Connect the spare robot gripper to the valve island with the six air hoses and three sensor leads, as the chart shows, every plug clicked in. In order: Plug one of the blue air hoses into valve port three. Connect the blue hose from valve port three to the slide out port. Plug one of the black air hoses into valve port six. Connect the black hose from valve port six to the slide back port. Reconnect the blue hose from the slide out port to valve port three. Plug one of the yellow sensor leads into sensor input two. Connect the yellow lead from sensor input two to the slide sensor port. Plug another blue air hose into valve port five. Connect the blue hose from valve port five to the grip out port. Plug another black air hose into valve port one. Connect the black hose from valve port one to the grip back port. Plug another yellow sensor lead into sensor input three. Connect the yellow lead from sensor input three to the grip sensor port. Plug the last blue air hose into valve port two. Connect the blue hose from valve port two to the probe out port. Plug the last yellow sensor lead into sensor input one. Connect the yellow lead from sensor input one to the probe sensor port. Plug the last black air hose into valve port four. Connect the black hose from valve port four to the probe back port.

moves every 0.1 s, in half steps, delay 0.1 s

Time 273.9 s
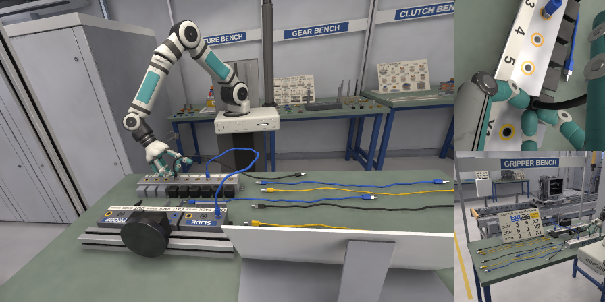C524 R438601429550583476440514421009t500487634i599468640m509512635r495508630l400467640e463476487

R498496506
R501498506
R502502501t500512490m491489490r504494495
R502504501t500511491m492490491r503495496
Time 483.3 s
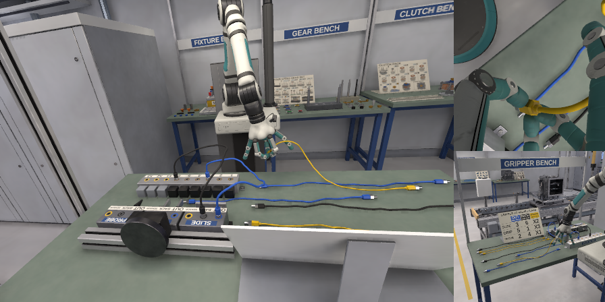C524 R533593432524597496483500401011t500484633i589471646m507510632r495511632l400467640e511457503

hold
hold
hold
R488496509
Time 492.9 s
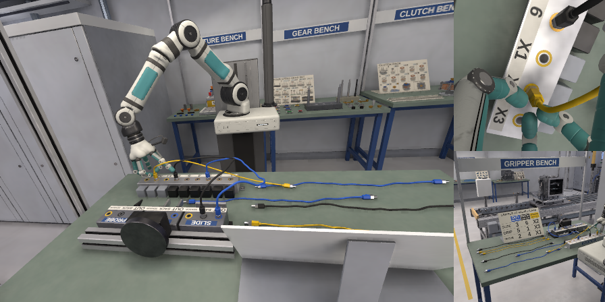C524 R413600437520597489433506426019t500482632i611464630m510514633r490514633l393465634e464474490

R470442560501500508500t500494500i507498493m504505500r496505500l496499497
R465448566502500511500t500491500i502499498m505507500r494507500l496499496
R465456563502500511500t500490500i497501503m506508500r493509500l497499497
R473468549501500508500t500491501i496501505m506507501r494508501l496499496
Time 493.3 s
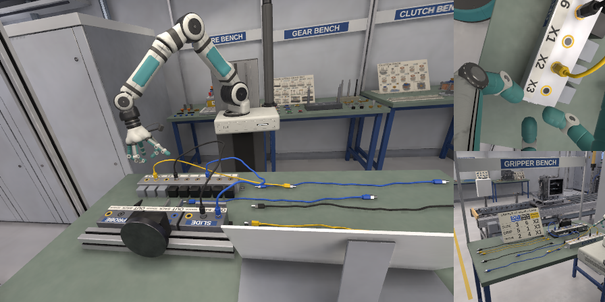C524 R405589450513599489433501426037t500473632i617462625m515521632r485521633l391465633e468468499

R483478532502500507500l497499497
R494490515r498503500l496499496
Rt500499500
Rm500501500
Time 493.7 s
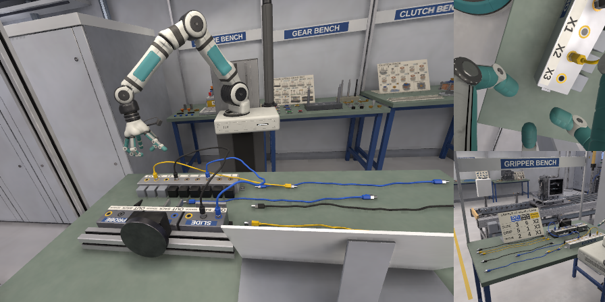C524 R403587454510599490433500426049t500468633i612463630m519526633r481526633l390465632e470467501

hold
R502498501
hold
hold
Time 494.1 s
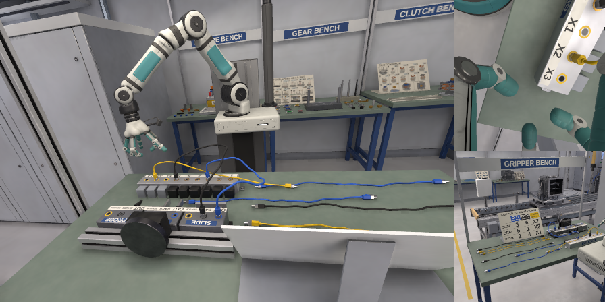C524 R403587454510599491433500426049t500468633i612463630m519526633r481526633l390465632e470467501

R513498500500498500500
R530498500500496500500m500500499r501499499l497499497
R560496497500490503500t500501499m500499499
R588494496502486504500r501499500
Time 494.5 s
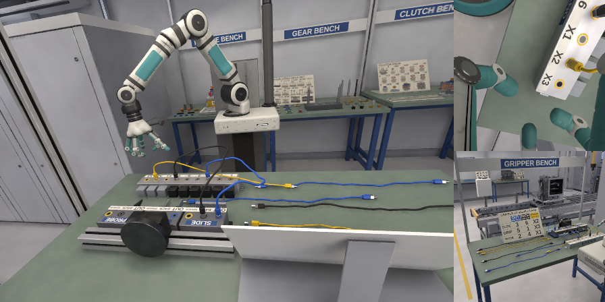C524 R409586453510599491436500424048t500468633i612463630m519526633r481526632l390465632e474465502

R614492496501482506500t500501500i500500499m499499500r501499500l498499498
R629494495501480506500t500499501m499500500r500500501
R635494494502480504500i502500498m500501500r500501500l497499497
R636494493503480502500t500499500i503499497m500499500r500499500
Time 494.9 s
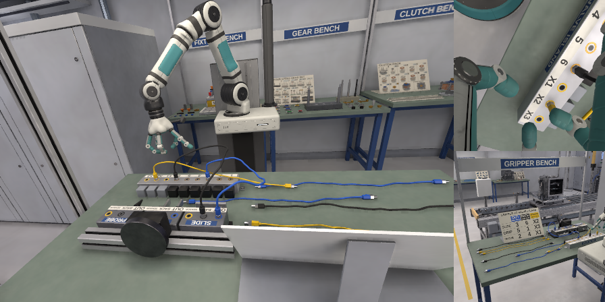C524 R436585452506600494447498415047t500468633i609464632m518526632r482525633l390464632e491458507

R636492493502480504500t500501500m500499500l498499498
R635492494502480504500t500503499i502499498m498497499r502497499l499499499
R635494494502478501500t500502499i503499497m499499500r501499500l498499498
R635496494502478501500i502499498m499499499r501499499
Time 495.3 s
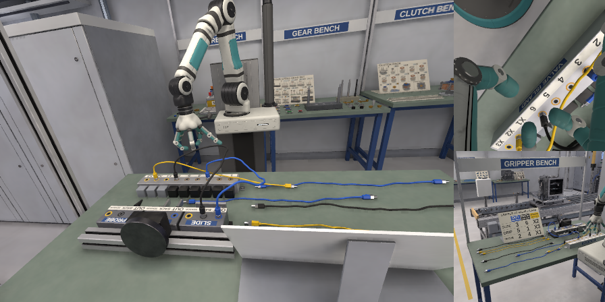C524 R465584450503600496461498408043t500470633i610464632m517524632r483523632l389464631e505455517

R635494494503480502500t500498500i503499497m500500501r500500501
R636492493503480502500t500501500
R634494491503478500500i502499498m499498499r501498499
R634496489503478500500t500499500i503499497m500499500r501500500
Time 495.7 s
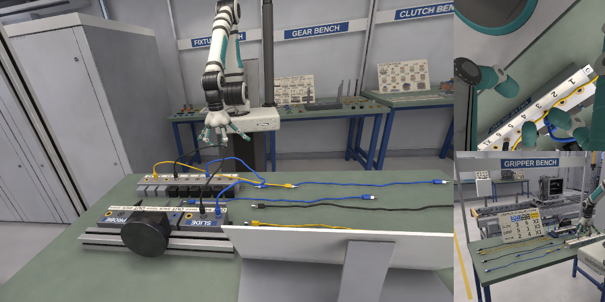C524 R494583449500600499476499403043t500470632i610464632m517524633r483523633l388463630e509455526

R632498485503476500500t500501500m499499500r501499500
R633500480501474498500t500503499i502500498m499499499r501499499
R627502475500468497500t500508497i499500500m496495497r504495497l502501502
R616504472501462496500t500500501i500500499m500500501r500500501l501501501
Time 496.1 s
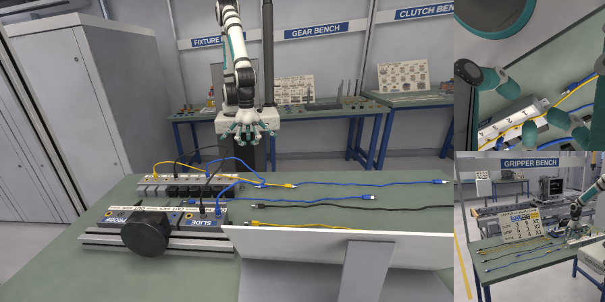C524 R522583445498600500496499400037t500473631i609464632m516521631r485521631l388463630e509455521

R596506470501454496500t500499501i504499496m501501501r499501501l499500499
R571508469500444497500t500498502i507498494m501502502
R551508469500432497500l497499497
R539508469501424498500t500501500i504499496
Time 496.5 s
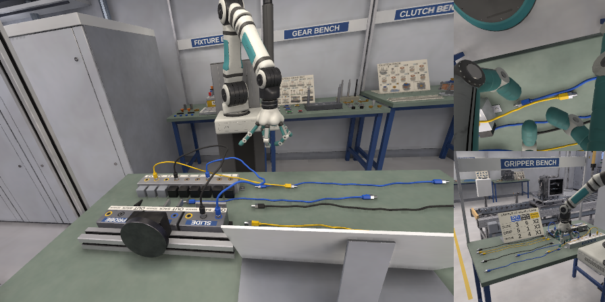C524 R539585438499600500536500407039t500472633i611464631m516522633r484522632l389464631e513456511

R531508469501422498500m500499500r500499500
R531510469500424497500
R530510470500424497500i503499497
R530510470500422500500i503499497l498499498
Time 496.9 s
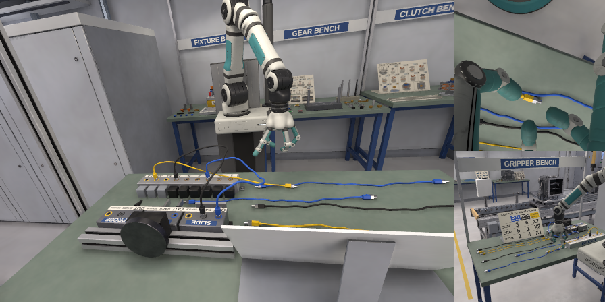C524 R546588431500600500581500442038t500473632i610464632m516522633r484521632l389464631e517458502

R530508470500422500500m499500500r501500500l497499497
R530508470498422499500i503499497l498499498
R529508472498422499500
R528510473498422499500i502499498m500499500
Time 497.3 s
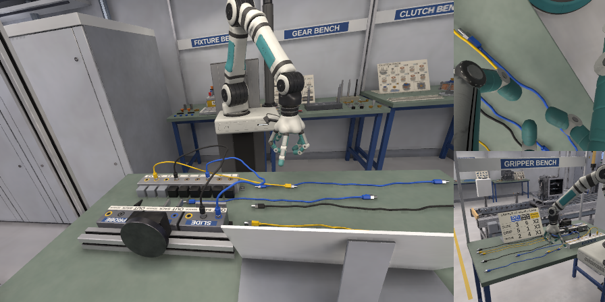C524 R553590424500600500600500497037t500473632i611464631m515522633r485521632l388463630e521460495

R522512474500422500500t500501499m499499499r500499499
R512516474500422500500t500500501m500499500r500500501
R500520477498422499500t500501500r500499500
R489524482500424497500t500503499i500500499m498497499r502498499l502501501
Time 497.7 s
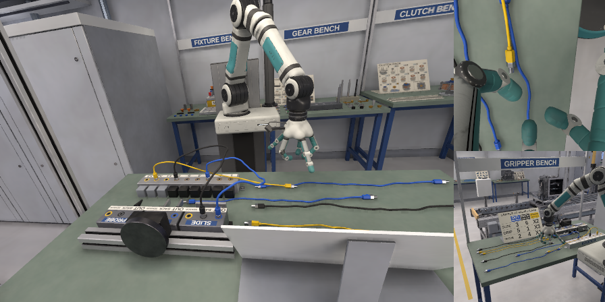C524 R556594419500600500585500553036t500474633i611464631m515521633r485521633l387463629e524463488

R483528482500424500500t500502500i502500498m499499500r501499500l500501500
R480530483500422500500t500502499i501500499m499498499r501498499l500501500
R481528486498426499500t500499501i505498496m501501501r500500501l496498496
R481524488498434499500t500500501i504498496m500501501l496498496
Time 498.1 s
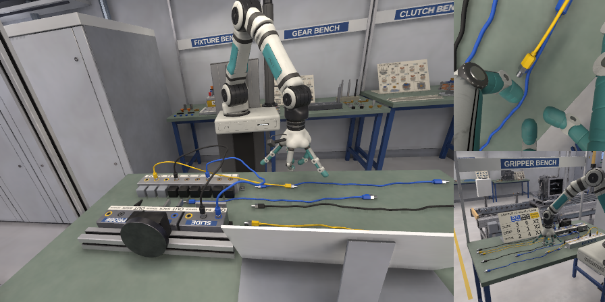C524 R552600414500600501543499590032t500476632i610464632m514519632r486520632l390465632e525466482

R484518491500450500500i502499498
R490512493500466500500
R494506498498482499500l499500499
hold
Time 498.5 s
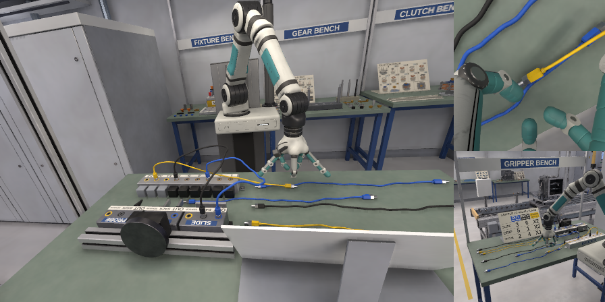C524 R550604413500600500517499599033t500476633i613463629m514520633r485520633l388464630e525468479

hold
Rl498499498
hold
hold
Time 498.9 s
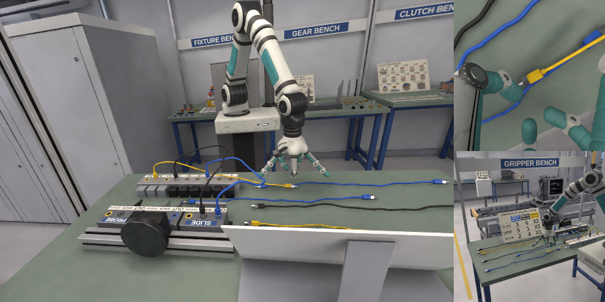C524 R550604413500600500517500599033t500476633i613463629m514520633r485520633l388464630e525468480

Rl499500499
R496498502
hold
R496498502
hold
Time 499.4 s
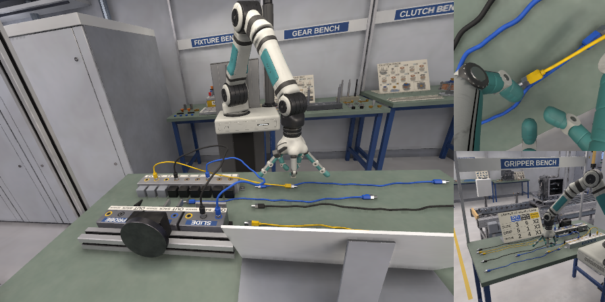C524 R550604413500600500517500599033t500476633i613463629m514520633r485520633l388464630e524468480

hold
R490516503500502500500l498499498
R485538504500504500500
R482552504500504500500
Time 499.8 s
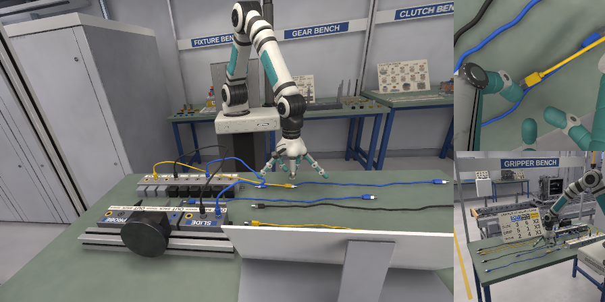C524 R548608413500600500518500598033t500476633i613463629m514520633r485520633l387463629e525469477

R485554504500504500500
R489544504
R495530504
R499518502l501500500
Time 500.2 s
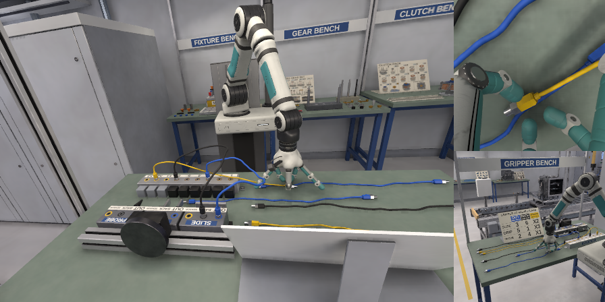C524 R546617413500600501520499598033t500476633i613463629m514520633r485520633l387463629e526473471

R499512502
R499506502
hold
Rl499500500
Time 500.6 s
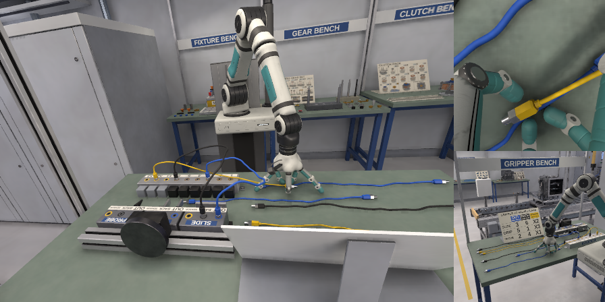C524 R547619413500600500520500598033t500476633i613463629m514520633r485520633l388463629e526474470

Rt500502500m499498500r501498500
Rt500505500m497495500r503496500
Rt500505500r503496500
Rt500505500m497495500r503496500
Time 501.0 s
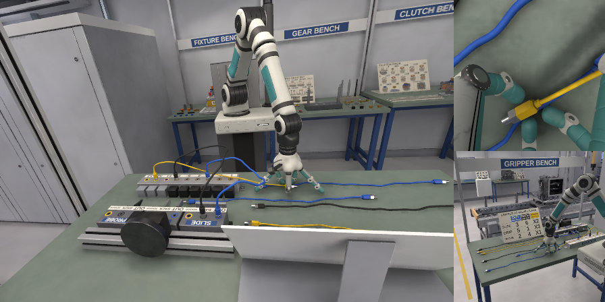C524 R547619413500600500520500598025t500480633i613463629m512517633r487517633l387463629e526474470

Rt500505500m497495500r503495500
Rt500505500m497495500r503495500
Rt500500499m496495499r504495499
Rm495494498r501499499
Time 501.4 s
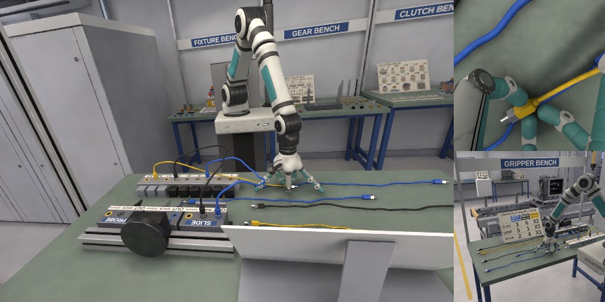C524 R547619413500600500520500598018t500483633i613463629m510513635r490513634l387463629e526474470

Rt500503498m497498497r502498497
Rt500507497i499501501m496497495r503497496l502501501
Ri496501503m497496496r503496497l504501504
Rt500506497i495502504m496495495r503496497l506502505
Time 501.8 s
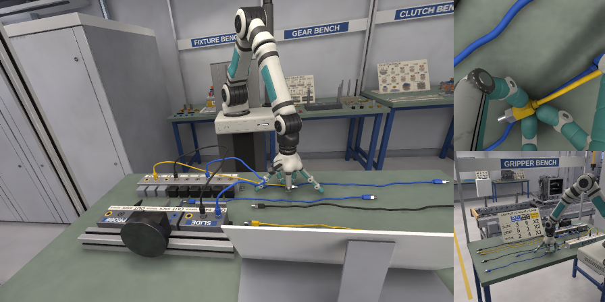C524 R546619413500600500520500598016t500485632i611464631m509513634r491513633l389464631e526474470

Rt500506497i494502505m496494495r503495497l506502505
Ri494502505r503495497l506502505
Rt500506496i494502505m496493494l506502505
Ri494502504m495492494r503495497l506502504
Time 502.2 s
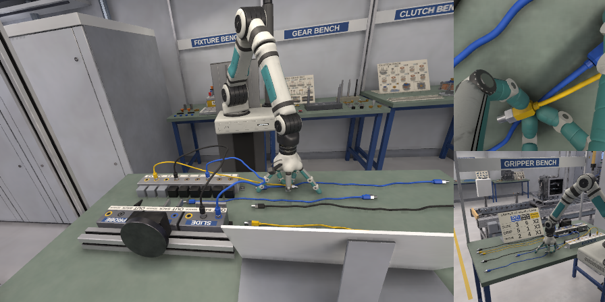C524 R547619413500600500520500598014t500486632i604466637m509513634r492512632l396466637e526474470

Rt500507496i494502504r503495496l505502503
Rt500507496i494502504m495492493l504501503
Ri493502504r504494496l507502504
Rt500507496m495491493
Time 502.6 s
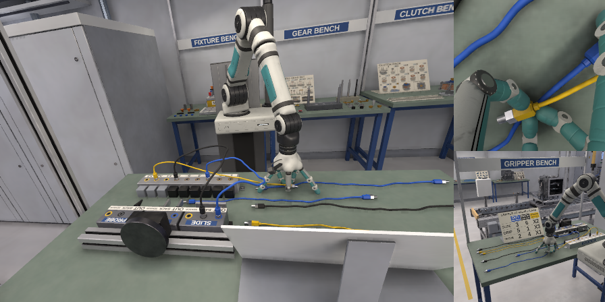C524 R546619413500600500520500598013t500487631i600467639m508513634r492512632l399467639e526474470

R499498502i493502504r504494495l504501503
Ri493502504l507502504
Rl505502503
Ri493502504l502501501
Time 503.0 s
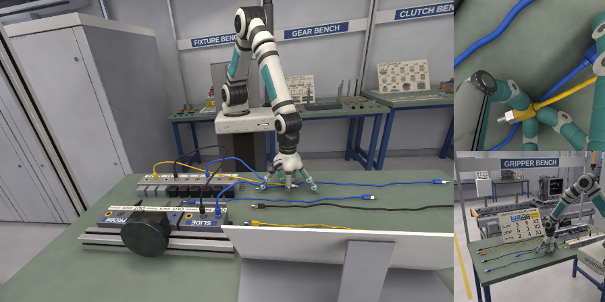C524 R547618413500600500520500598013t500487631i597468641m508513635r492512632l403468641e526474471

Rl504501502
Ri495502503
Rt500505497i496501502m496492493r503494496l502500501
Rt500500499i505499497m499497496r500498498l496498497
Rt500495501i511497493m502501498r497502500l491497494
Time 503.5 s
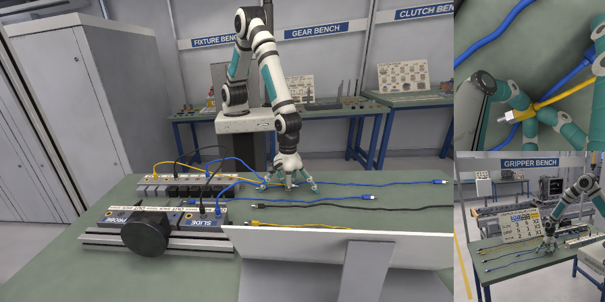C524 R547618413500600500520500598013t500487631i597468641m508513635r492512632l402468641e526474471

Rt500494501i508497494m503502498r496503500l491497494
Rt500495502i512496490m503502499r496504501l489497491
Rt500497501i508497493r498503501l494498494
R502498501t500499500
